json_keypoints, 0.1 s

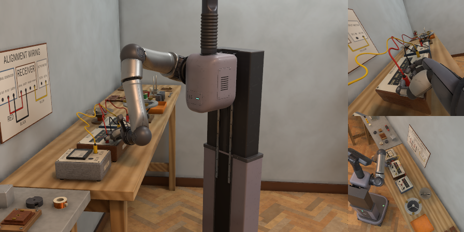R 424 -170 955, 60 -73 -32, -77 -64 1, 11, tips 14 23 90, 15 56 91, 5 36 62, -8 34 55. Base. Camera 1118 1074 1418, -62 -74 -26, -77 64 0
{"arm": {"points": [352.3, -82.1, 993.8, 436.1, -160.2, 954.8, 412.4, -179.7, 955.1], "thumb": [14.4, 22.9, 90.3], "index": [14.7, 56.0, 91.3], "middle": [5.4, 36.4, 61.9], "ring": [-8.2, 33.9, 55.5]}, "base": [0.0, 0.0, 0.000]}

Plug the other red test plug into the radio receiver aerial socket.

{"arm": {"points": [341.9, -69.1, 1012.2, 425.7, -146.1, 970.7, 400.8, -166.6, 971.2], "thumb": [14.4, 22.2, 90.9], "index": [14.4, 56.0, 91.1], "middle": [5.4, 36.5, 62.2], "ring": [-8.2, 33.9, 55.3]}, "base": [-0.2, -0.1, 0.000]}
